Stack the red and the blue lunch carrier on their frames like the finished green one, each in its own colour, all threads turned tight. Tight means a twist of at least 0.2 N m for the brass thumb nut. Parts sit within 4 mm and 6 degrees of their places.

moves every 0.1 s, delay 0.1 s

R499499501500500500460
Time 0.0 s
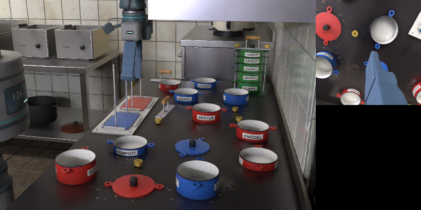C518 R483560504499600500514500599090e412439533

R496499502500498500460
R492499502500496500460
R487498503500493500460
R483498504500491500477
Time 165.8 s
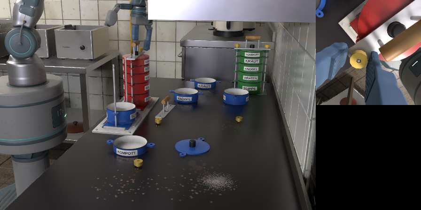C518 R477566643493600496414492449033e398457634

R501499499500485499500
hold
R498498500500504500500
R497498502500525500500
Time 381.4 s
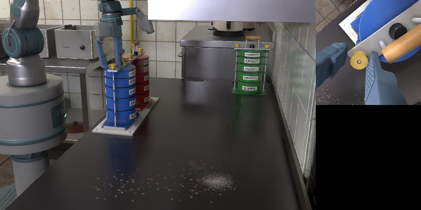C518 R463566563505600503586494550033e391457609

R498499501500485500500
hold
R499499501500500500500
hold
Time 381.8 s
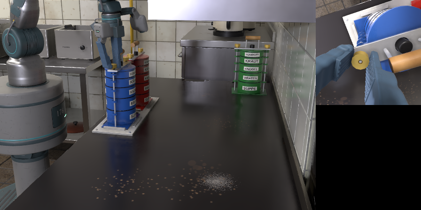C518 R463566563504600504573494568024e391457609

R499499501500504500500
R500499499500525500490
R502499497500548500500
R502498495500560499500
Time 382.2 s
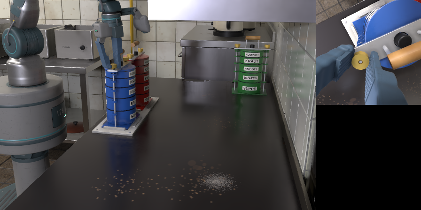C518 R463566563505600503586494550023e391457609

R500498494500562499500
R499498494500562499500
R497498494499562499500
R496498495499562500500
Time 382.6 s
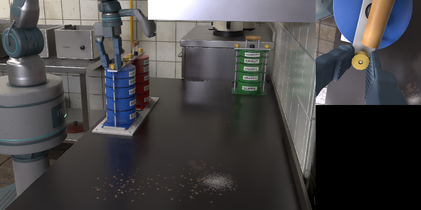C518 R463566560505600498594494465023e391457609

R495498495499559500510
R497498497499538499500
R499498498499511499500
R502498501500477500500
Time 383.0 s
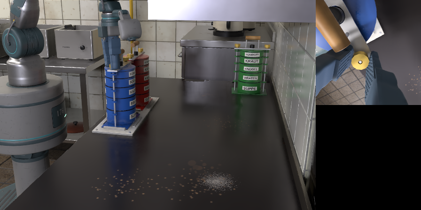C518 R462566558503600494552493415032e391457609

R504499505500452500500
R504499508500440500500
R502499509500438500500
R501499509500437500500
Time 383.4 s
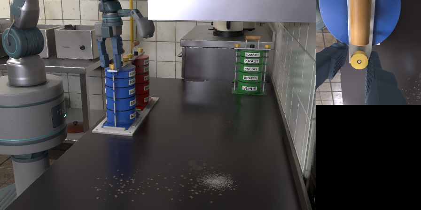C518 R464566560505600497593494464033e391457609

R499499508500437500500
R497499508500438500500
R495499507501442500485
R495499505501462500500
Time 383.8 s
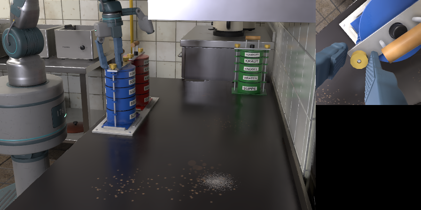C518 R464566563505600503587494550033e391457609

hold
R498498501500498500500
R499498501500504500500
R501498499500525500500
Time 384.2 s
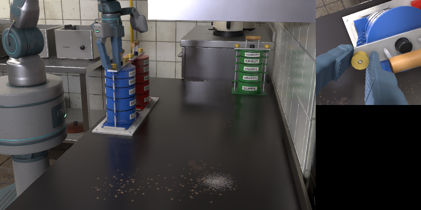C518 R463566563504600504573494568024e391457609

R502498496500548500500
R502498495500560500490
R501498494499562499500
R499498494499562499500
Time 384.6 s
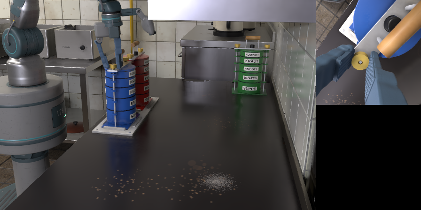C518 R464566561506600501599494509023e391457609

R497498494499562499500
R496498494500562500500
R495498495500559500510
R496498497499538500500
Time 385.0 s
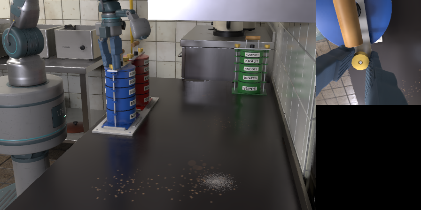C518 R463566559504600496570494429023e391456609

R499498498499511500500
R502499502499477500500
R504499505500452500500
R504499508500440500500
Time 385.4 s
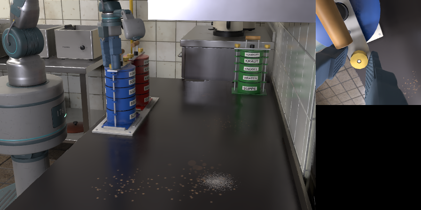C518 R463566558504600495569493428033e391457609

R503498508500438500500
R501499509500437500500
R499499509500437500500
R496499508500438500500
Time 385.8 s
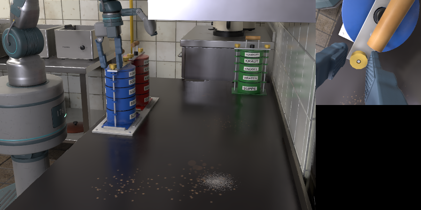C518 R464566561506600500599494508033e391457609

R495498507501442500485
R495498504501462500500
R498499502
R498499501500498500500
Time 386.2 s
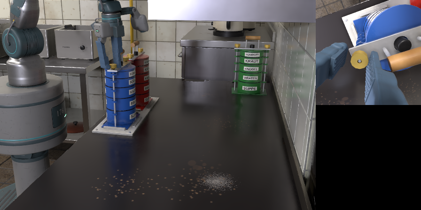C518 R463566563505600504573494568033e391457609

R499499501
hold
hold
hold
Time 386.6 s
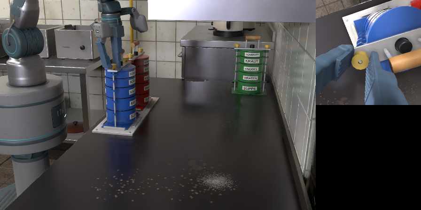C518 R463566563504600504573494568024e391457609

R500499501500504500500
R501499499500524500490
R502499497500547500500
R502499495500560500500
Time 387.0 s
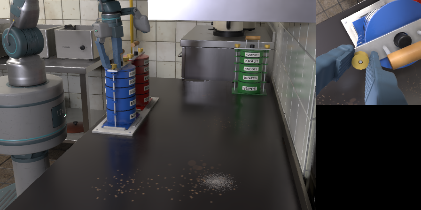C518 R463566563505600503586494550023e391457609

R501499494500562499500
R499498494499562499500
R498498494499562500500
R496498495499563500500
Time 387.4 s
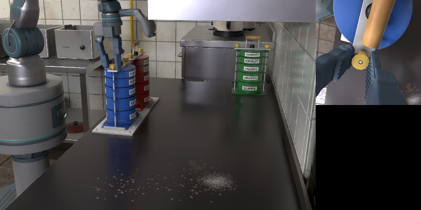C518 R463566560505600498594494465023e391457609

R495498496499559500510
R496498497499538500500
R499498499499511500500
R502498501500478500500
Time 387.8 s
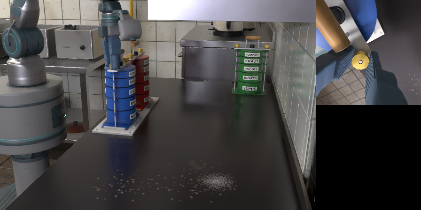C518 R462566558503600494552494415031e391457609

R504499505500452500500
R504499507500439500500
R503499509500437499500
R501499509500438499500
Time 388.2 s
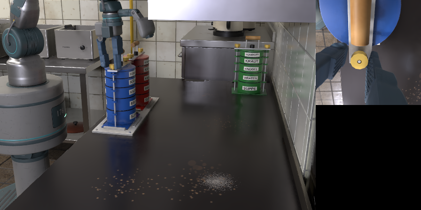C518 R464566560505600497593494464033e391457609

R498499509500438500500
R496499508500437500500
R495498507501441500485
R496499504501462500500
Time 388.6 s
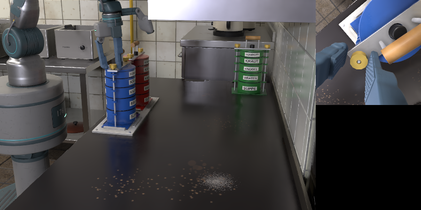C518 R464566563505600503586494550033e391457609

R498499502500485500500
hold
hold
hold
R499499501500505500500
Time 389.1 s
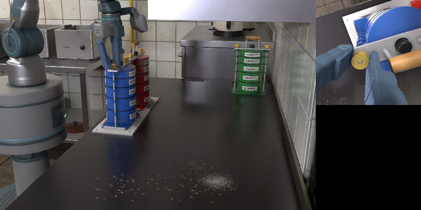C518 R463566563505600504573494568024e391457609

R501499499500525500490
R502499497500547500500
R502499495500560500500
R501499494500563499500
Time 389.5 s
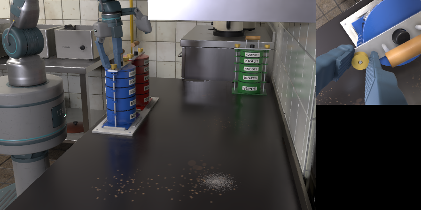C518 R463566563505600503591494541023e391457609

R499498494499562499500
R497498494499562500500
R495498495499562500500
R494498495499559500510
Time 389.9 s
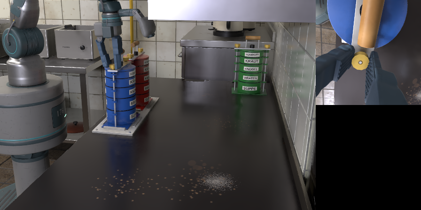C518 R464566560505600497589494455023e391456609

R496498497500538500500
R499498498499515500500
hold
hold
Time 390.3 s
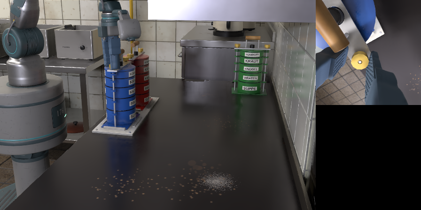C518 R462566558503600494551494414033e391457609

hold
hold
hold
R501499503500475500500
R503499505500451500500
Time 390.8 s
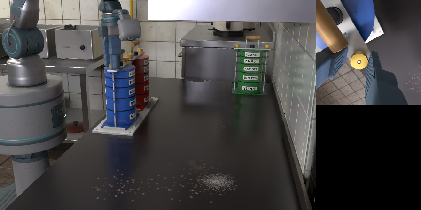C518 R462566558503600493552493415033e391457609

R503499507500438500500
R502499508501438500500
R501499509501438500500
R499499508500437500500
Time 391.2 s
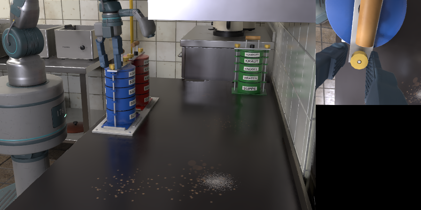C518 R464566560506600498597494475033e391457609

R496499508500437499500
R495499507501442500485
R496499504501463500500
R499499501500485500500
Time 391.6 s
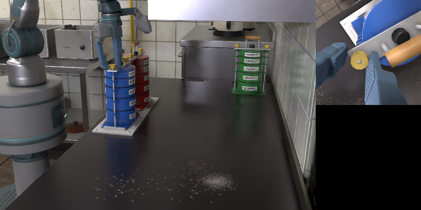C518 R463566563505600504581494558031e391457609

hold
R500499500500504500500
R501499499500525500500
R502499496500548500490
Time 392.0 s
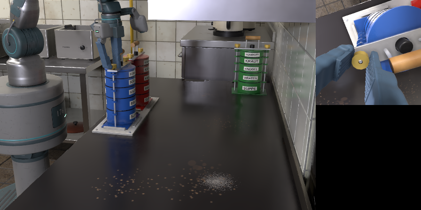C518 R463566563505600504574494567023e392457609

R502498495500560500500
R501498494500562499500
R499498494499562499500
R497498494499562500500
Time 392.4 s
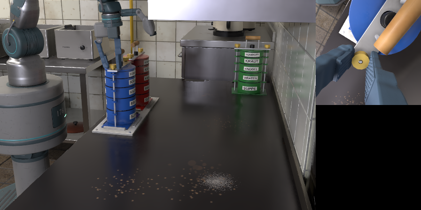C518 R464566561506600500600494497023e391457609

R496498495499562500500
R495498496499558500510
R497498497500538500500
R499498498500511500500
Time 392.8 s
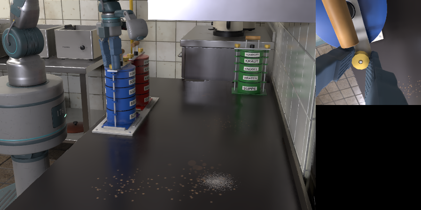C518 R462566558503600495563494422023e391457609

R502499501499478500500
R504499505499452500500
R504499508500440500500
R502499509500437500500
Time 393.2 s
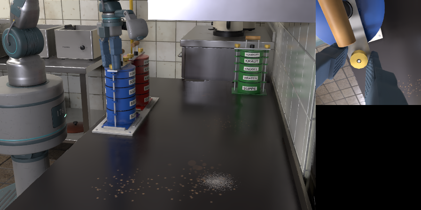C518 R463566558504600495576494436033e392457609

R501499509500437499500
R499498509500437499500
R497498508501438500500
R495499507501442500485
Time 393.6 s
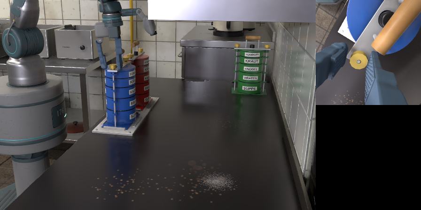C518 R464566562506600501598494519033e391457609

R496499504500462500500
R497499502500485500500
hold
hold
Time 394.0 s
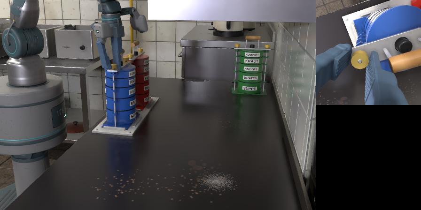C518 R463566563505600504573494568025e391457609

hold
R499499501500504500500
R501499499500525500490
R502499497500547500500
